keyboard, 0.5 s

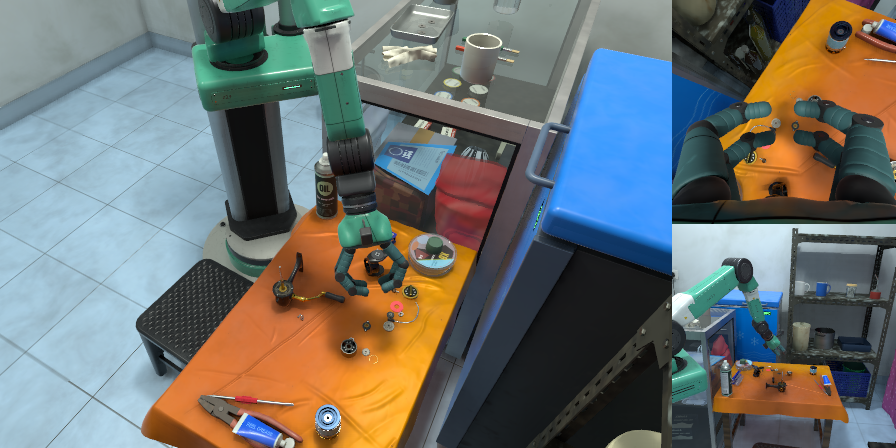R 70 662 464, 18 81 -57, -98 13 -12, 22, tips 18 -20 131, 18 18 131, -18 18 131, -18 -18 131. Camera 792, 0 72 69, 100 0 0

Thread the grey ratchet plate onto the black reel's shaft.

> a4 f59 s11 k4 q1 j6 x1 thumb 0 3 1 index 0 2 1 middle 0 2 1 ring 0 -2 1
